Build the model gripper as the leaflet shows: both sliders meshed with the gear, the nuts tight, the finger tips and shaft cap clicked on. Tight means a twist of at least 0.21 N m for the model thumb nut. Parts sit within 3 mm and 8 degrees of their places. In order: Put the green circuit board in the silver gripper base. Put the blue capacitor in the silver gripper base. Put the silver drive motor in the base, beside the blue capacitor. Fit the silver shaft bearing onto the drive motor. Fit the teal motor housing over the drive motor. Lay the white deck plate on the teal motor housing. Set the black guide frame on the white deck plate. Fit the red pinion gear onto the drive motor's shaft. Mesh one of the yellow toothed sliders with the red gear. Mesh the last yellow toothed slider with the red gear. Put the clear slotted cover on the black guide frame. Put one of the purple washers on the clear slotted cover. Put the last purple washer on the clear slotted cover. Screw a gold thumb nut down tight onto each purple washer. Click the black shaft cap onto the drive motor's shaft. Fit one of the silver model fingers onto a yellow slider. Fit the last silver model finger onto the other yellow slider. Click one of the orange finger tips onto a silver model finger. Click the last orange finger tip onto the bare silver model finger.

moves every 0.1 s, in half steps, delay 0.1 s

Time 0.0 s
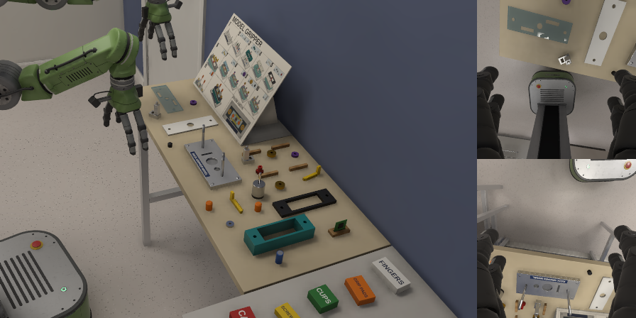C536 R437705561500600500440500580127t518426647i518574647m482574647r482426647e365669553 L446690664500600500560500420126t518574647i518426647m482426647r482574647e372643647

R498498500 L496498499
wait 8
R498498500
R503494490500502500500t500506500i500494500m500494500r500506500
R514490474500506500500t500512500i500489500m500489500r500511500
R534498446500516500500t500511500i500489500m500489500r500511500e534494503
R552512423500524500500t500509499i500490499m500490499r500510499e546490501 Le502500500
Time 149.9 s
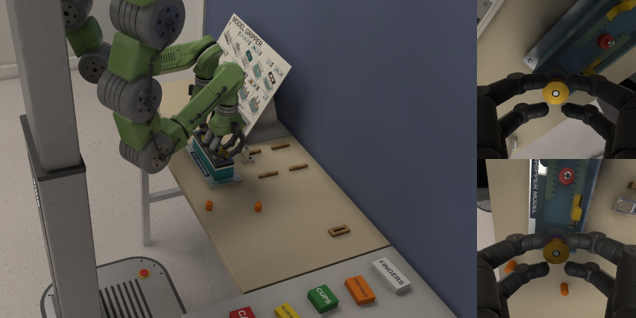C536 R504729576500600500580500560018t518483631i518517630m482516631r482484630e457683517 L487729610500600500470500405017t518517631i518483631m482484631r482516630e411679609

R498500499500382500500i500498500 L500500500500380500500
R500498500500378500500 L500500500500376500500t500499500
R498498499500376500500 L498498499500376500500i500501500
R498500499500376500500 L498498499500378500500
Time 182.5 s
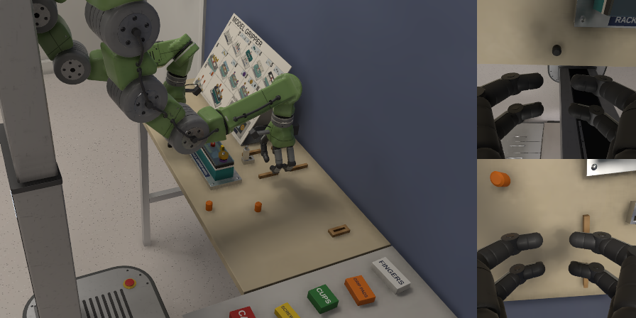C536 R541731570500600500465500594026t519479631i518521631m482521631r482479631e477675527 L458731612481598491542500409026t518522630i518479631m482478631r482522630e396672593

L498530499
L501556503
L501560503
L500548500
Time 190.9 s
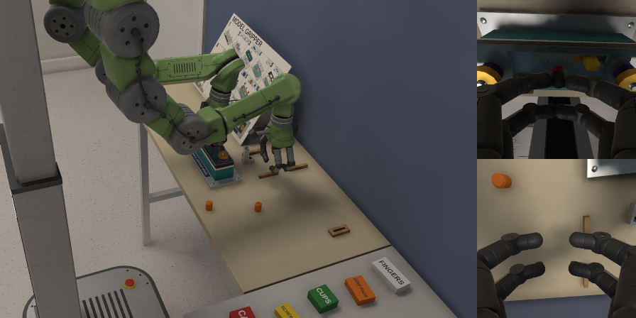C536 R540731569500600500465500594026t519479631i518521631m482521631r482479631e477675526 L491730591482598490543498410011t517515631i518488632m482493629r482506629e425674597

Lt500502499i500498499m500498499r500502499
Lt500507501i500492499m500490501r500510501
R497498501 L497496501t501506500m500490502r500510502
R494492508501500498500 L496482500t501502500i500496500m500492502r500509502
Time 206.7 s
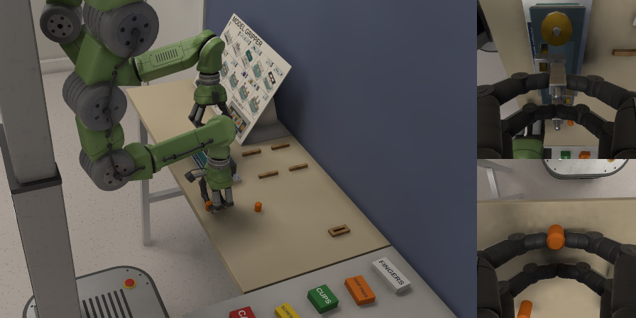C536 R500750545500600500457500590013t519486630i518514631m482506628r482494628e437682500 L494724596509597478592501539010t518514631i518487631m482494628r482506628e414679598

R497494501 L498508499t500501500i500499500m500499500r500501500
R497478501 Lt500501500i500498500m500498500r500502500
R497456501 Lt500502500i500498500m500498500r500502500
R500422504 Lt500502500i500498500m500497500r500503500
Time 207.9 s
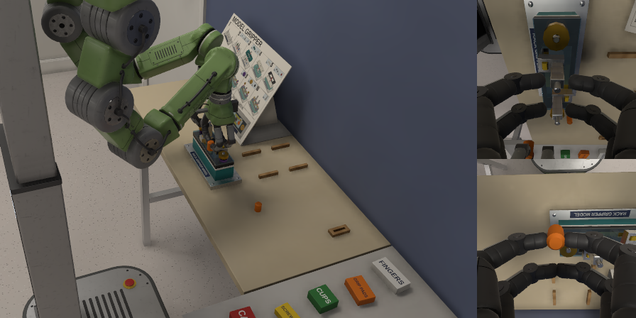C536 R498715572500600499457501590013t519486630i518514631m482506628r482494628e452676512 L492718600509597479592500539022t518519631i518481631m482482630r482518630e414679598

R488486625 L444488595514500507500
R491488608 L441496602516500508500r500501500
R493490585 L441498602516500508500
R495492557i501486492 L442498599516500508500
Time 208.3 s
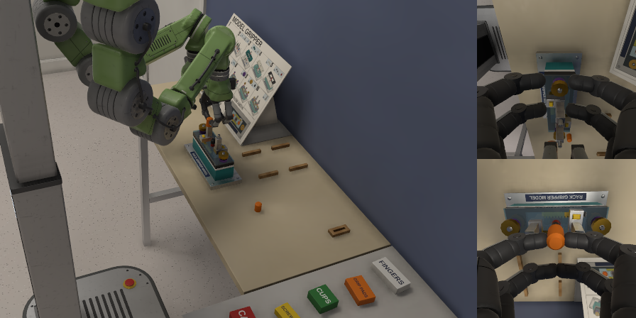C536 R496713596500600499457501590013t519486630i518514631m482506628r482494628e461673530 L481716621505599488592500539021t518519631i518481631m482482630r482519630e410676598

R498496532 L447504590516500508500
R499498513 L457516573514500507500
Ri501486492 L469524552511500505500
Ri501486492 L483526527
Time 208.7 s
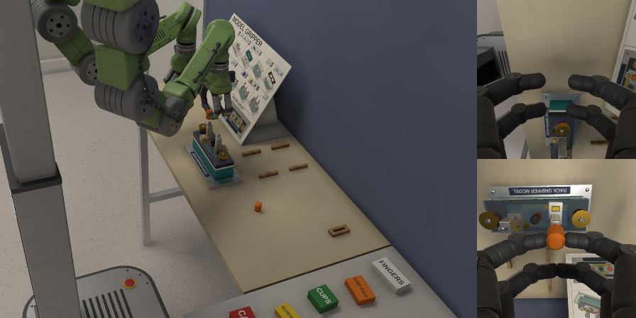C536 R496712603500600500457500590013t519485630i518514631m482506628r482494628e463672537 L471718638501600497592500540021t518519631i518481631m482482630r482519630e408675598

R499498497502500501500i501486492 L492522512504500502500
Ri502486492
Ri502486492
Ri502486492
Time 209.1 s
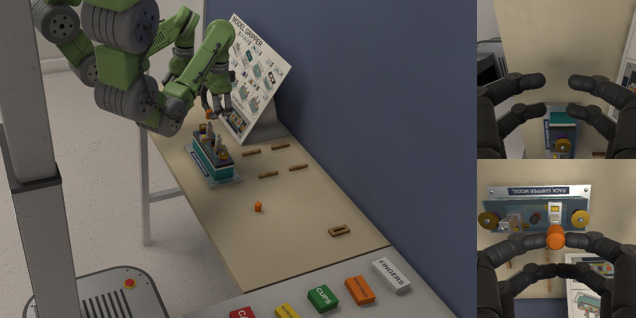C536 R496712603500600500457500590014t519485630i518514631m482506628r482494628e463672537 L470722641500600499592500539021t518519631i518481631m482482630r482519630e408676598

Ri502486492
Ri502486492
Ri502486492
R500500496i502486492 L499500497
Ri502486492 L500500496
Ri502486492 L500498496
Ri502486492
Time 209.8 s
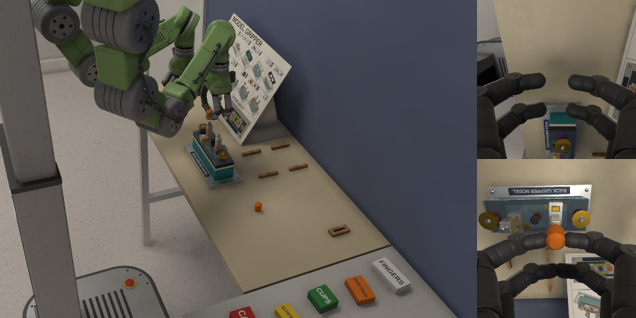C536 R496712602500600500457500590014t519485630i518514631m482506628r482494628e463672536 L470722641500600499592500540021t518519631i518481631m482482630r482519630e408676598

Ri502486492
Ri502486492
R501502498501500498500i502486492
R503508499504500495500i502486492
R501510498505500494500i502486492
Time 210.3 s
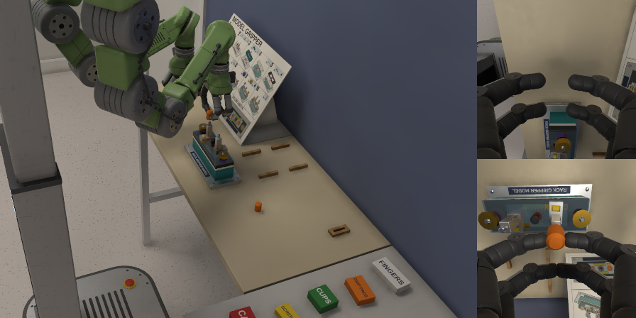C536 R496713603501600501457500590014t519485630i518514631m482506628r482494628e463672536 L470722641500600500592500540021t518519631i518481631m482482630r482519630e408676598

R499510497i502486492
R499508497i502486492
R499506497i503486492
R499504497i503486492
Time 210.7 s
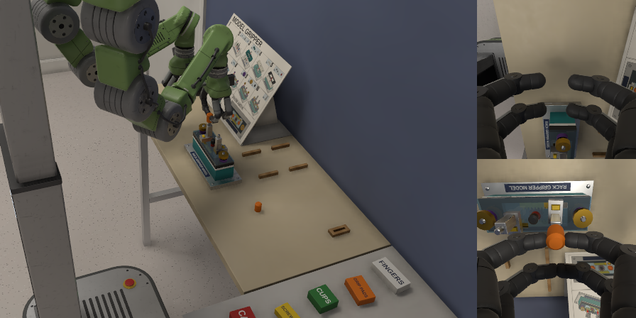C536 R496715603503600503457499590014t519485630i518514631m482506628r482494628e462674535 L470722641500600500592500540021t518519631i518481631m482482630r482519630e408676598

R499504497i503485492
R499504497i503485491
R499506497i503485491
Ri503485491
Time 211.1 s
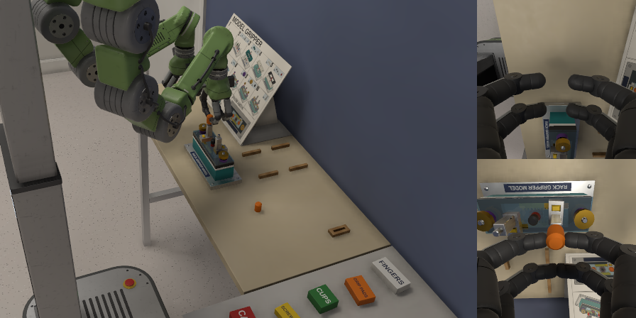C536 R496716602503600503457499590014t519485630i518514631m482506628r482494628e462674534 L470722641500600500592500540021t518519631i518481631m482482630r482519630e408676598

Ri503485491
Ri503485491
Rt499508496i503485491
Ri503485491m500494496r500506496
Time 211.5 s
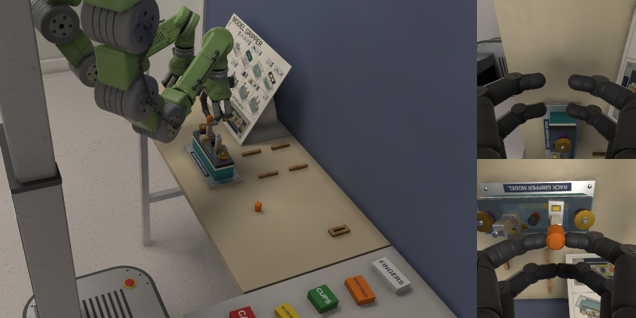C536 R496717602503600503457499590014t519485630i518514631m482506628r482494628e462674534 L470722641500600500592500540021t518519631i518481631m482482630r482519630e408676598

R498502499t500513492i503478485m500487491r500513491
R498508499t500516490i503475482m500483488r500517488
Rt500518490i503473481m500482487r500519487
R499502497i503473481
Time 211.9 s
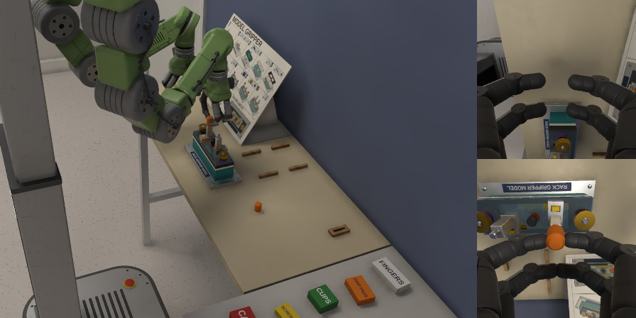C536 R496718603503600503457499590013t518485630i518514631m482506627r482494628e461675534 L470722641500600500592500540021t518519631i518481631m482482630r482519630e408676598

R499500497i503472481
R499504497i503472480
R499506497i503472480
R499508497i503472480
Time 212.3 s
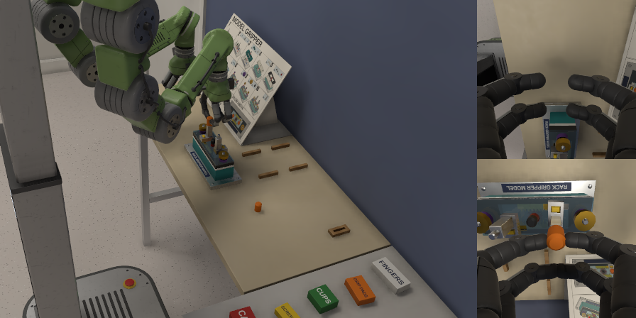C536 R496718603503600503457499590013t517486631i518515631m482505627r482495627e461675534 L470722641500600500592500540021t518519631i518481631m482482630r482519630e408676598

R499512497i502472480
R499516497i502472481
R500518496t501517490i502472481
R498520495i502472481
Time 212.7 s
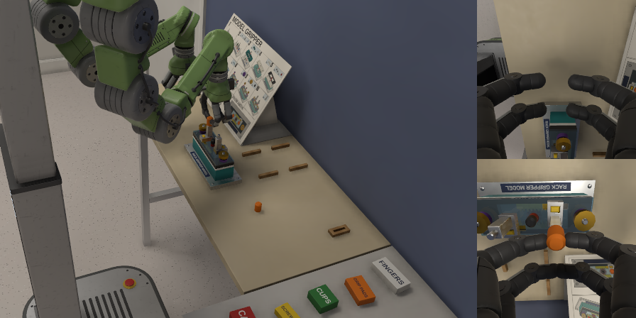C536 R497718603503600503457498590013t518486630i518515630m482505627r482495627e462675534 L470722641500600500592500540021t518519631i518481631m482482630r482519630e408676598

Ri502472481
Rt500518489i500473483
R498510495
R498500495
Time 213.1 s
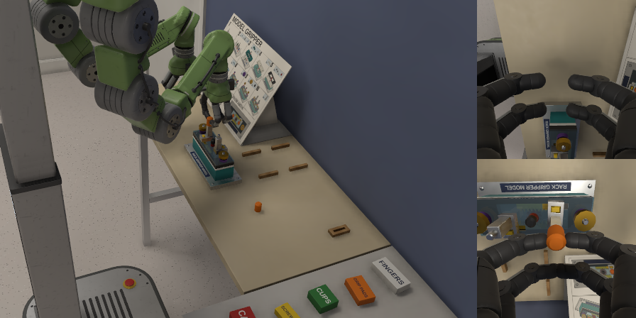C536 R497718603502600503457498590013t518486630i518515630m482505627r482495627e462675534 L470722641500600500592500540021t518519631i518481631m482482630r482519630e408676598

R497494496
R499494497501500498500
R499494497i500472481
hold
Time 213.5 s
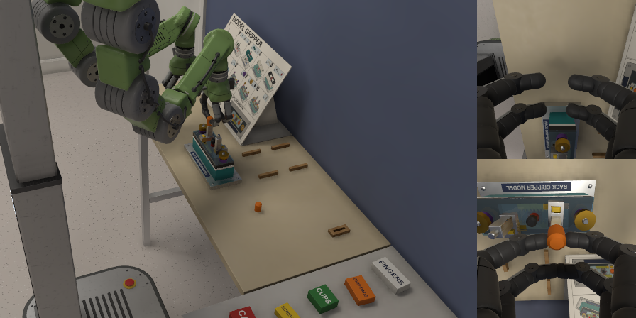C536 R497718603503600503457499590013t518486631i518515631m482505627r482495627e461675534 L470722641500600499592500540021t518519631i518481631m482482630r482519630e408676598

hold
hold
R498498499500494500500
R498500499501488503500t500513492i500478487m500486492r500514491
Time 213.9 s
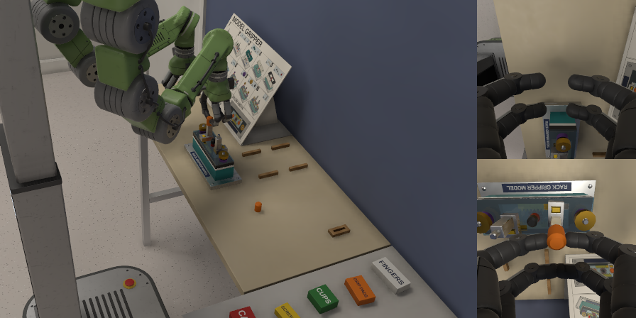C536 R496718603503600503457499590013t518486631i518515631m482505627r482495627e461675534 L470722641500600500592500540021t518519631i518481631m482482630r482519630e408676598

Rt500505497i500491496m500495497r500505497
R499502497t500499500i500500501m500501500r500499500
Rt500499500i500501500
Rt500499500i500502500m500502500r500499500
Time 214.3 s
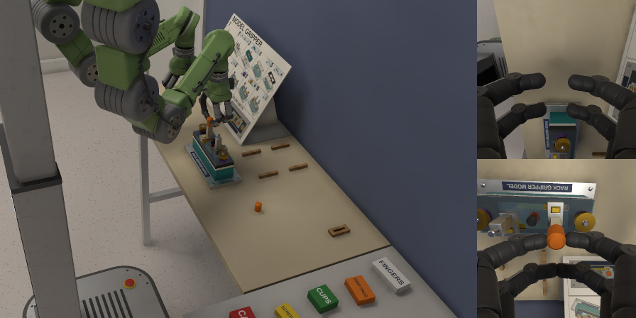C536 R496718603502600504452498588016t518485631i518516632m482507628r482494628e462675534 L470722641500600500592500540021t518519631i518481631m482482630r482519630e408676598

Rt500498499i500502499r500498499
Rt500495500i500505499m500507500r500493500
Rt500492500i500507499m500512502r500488502
Rt500496499i500504499m500511502r500489502
Rt501499500i500501500m500508502r500492502
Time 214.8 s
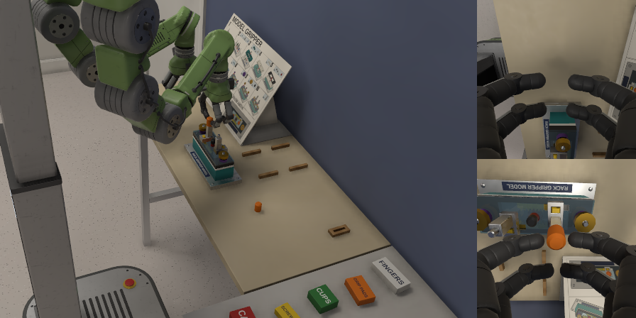C536 R496718603502600504452498588026t518479631i518521631m482513628r482487628e462675534 L470722641500600500592500540021t518519631i518481631m482482630r482519630e408676598

R499496497i500499500
R499482497
R502468492501500498500t500499500i500501500m500502501r500497501
R520462467m500503501
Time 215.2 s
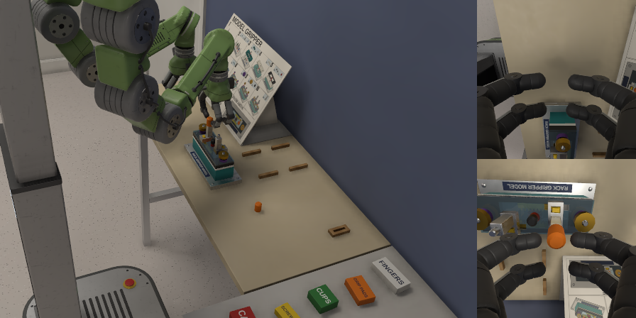C536 R496717603502600504452498588028t519478631i518522631m482521630r482479630e462675534 L470722641500600500592500540021t518519631i518481631m482482630r482519630e408676598

R539470436502502496500m500502500r500498500
R556498414503502495500
R565530400502502492500
R567548395502504490500
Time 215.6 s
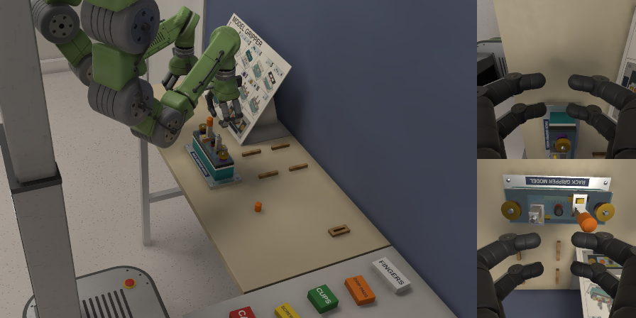C536 R504711592504600506453497588031t519477631i518523631m482523631r482477631e461675527 L470722641500600499592500540021t518519631i518481631m482482630r482519630e408676598

R567552396502504490500
R566552398502504490500
R566552398501504489500
R563554399501504487500
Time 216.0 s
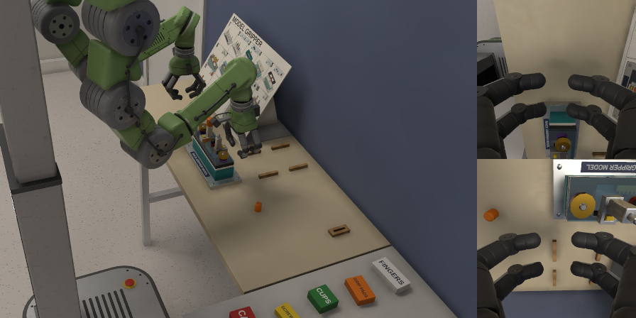C536 R518722571510599508455498589031t519477631i518523631m482523630r482477630e457680515 L470722641500600499592500540021t518519631i518481631m482482630r482519630e408676598

R560556405502504490500
R551556420502502492500
R540554439501502494500
R523544465501502494500
